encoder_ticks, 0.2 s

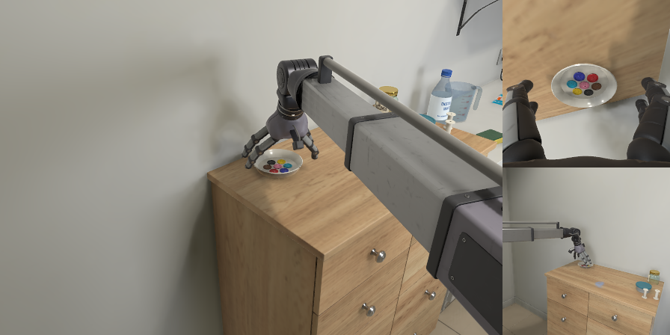R joints 52 190 180 1 -69 -91, 633 -733 919, 23 -27 -94, 78 63 1, 126, tips 18 -85 140, 18 87 139, -18 86 139, -18 -87 139. Torso joints 820. Camera 333 133 1424, 35 -79 -51, -92 -39 -2
2636,190,180,2059,1259,1018,126,18,-85,140,18,87,139,-18,86,139,-18,-87,139,820

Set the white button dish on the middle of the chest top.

2639,206,197,2057,1234,1019,126,18,-81,142,18,81,142,-18,81,142,-18,-81,142,821
